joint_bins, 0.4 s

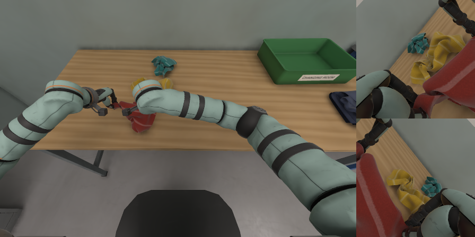R joints 71 11 -59 95 58 -114 108, 492 107 111, 10 2 -99, 98 18 11, 0, tips 13 31 106, 18 42 105, 5 41 106. L joints 29 59 -18 125 67 -88 65, 492 259 110, 10 -2 -99, -98 17 -10, 0, tips 14 -31 105, 19 -42 105, 5 -42 105. Torso joints 225. Base. Head 0 48. Camera 147 2 535, 55 0 -84, 0 -100 0

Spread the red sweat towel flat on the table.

131 138 140 155 135 102 138 0 128 128 128 128 128 128 128 128 128 131 140 143 142 134 127 137 0 128 128 128 128 128 128 128 128 128 128 128 128 128 128 128
